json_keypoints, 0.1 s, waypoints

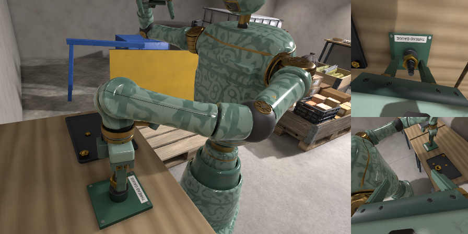R 301 -240 389, 13 77 -62, 98 -20 -4, 110. L 623 201 73, -1 2 -100, 22 98 1, 49. Camera 763 568 476, -53 -69 -50, -83 54 13
{"right": {"points": [285.4, -332.2, 463.3, 237.6, -226.5, 391.5, 364.8, -252.6, 385.9]}, "left": {"points": [624.3, 199.5, 192.9, 631.1, 235.2, 73.3, 615.7, 167.4, 72.4]}}

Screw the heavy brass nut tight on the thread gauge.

{"right": {"points": [285.2, -332.4, 463.1, 237.4, -226.7, 391.3, 364.6, -252.8, 385.8]}, "left": {"points": [626.6, 200.3, 190.9, 632.1, 225.9, 71.2, 620.2, 177.8, 70.6]}}
